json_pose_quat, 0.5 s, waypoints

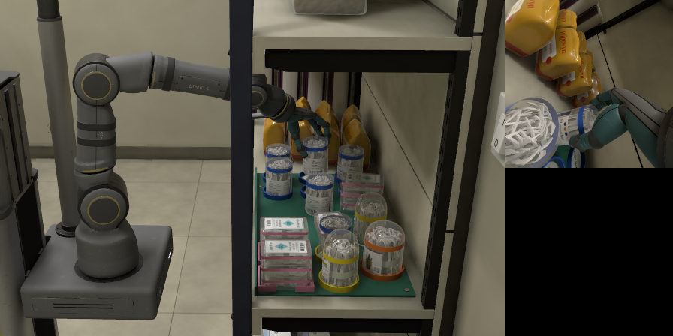R 511 132 81, 39 -10 -92, 68 70 21, 51, tips 13 8 105, 17 70 106, 3 72 105. Base. Camera 399 -1247 631, -2 92 -40, 100 2 0
{"arm": {"position": [0.511, 0.132, 0.081], "rotation": [0.200, 0.387, 0.900, 0.032], "gripper": 0.051, "thumb": [0.013, 0.008, 0.105], "index": [0.017, 0.070, 0.106], "middle": [0.003, 0.072, 0.105]}, "base": [0.000, 0.000, 0.000]}

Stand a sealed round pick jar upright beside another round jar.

{"arm": {"position": [0.509, 0.133, 0.070], "rotation": [0.193, 0.384, 0.903, 0.018], "gripper": 0.036, "thumb": [0.012, 0.022, 0.103], "index": [0.017, 0.063, 0.105], "middle": [0.003, 0.066, 0.104]}}
